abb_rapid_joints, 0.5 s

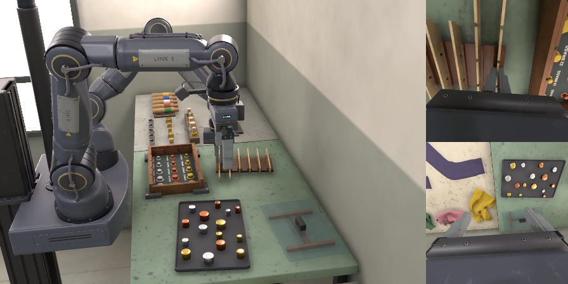R joints -1 10 -11 78 -18 89 -10, 427 -369 364, 0 0 -100, 0 100 0, 110. L joints 2 46 -3 96 -29 40 100, 497 229 32, 0 0 -100, -99 15 0, 4. Torso joints 577. Base. Camera 291 -1314 840, 11 90 -43, 99 -13 -3
T_ROB_R: MoveAbsJ [-0.7,9.8,-10.5,77.6,-18.0,89.3,-9.9], vmax, fine, tool0;
T_ROB_R: g_MoveTo 110.0;
T_ROB_L: MoveAbsJ [2.1,46.2,-3.2,95.8,-28.6,40.0,99.5], vmax, fine, tool0;
T_ROB_L: g_MoveTo 4.1;
Set_torso [577.5];
Set_base [0.0,0.0,0.0];

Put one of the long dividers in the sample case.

T_ROB_L: MoveAbsJ [1.8,44.9,-2.9,95.8,-28.1,41.3,99.2], vmax, fine, tool0;
T_ROB_L: g_MoveTo 0.2;
Set_base [-0.1,0.1,0.0];
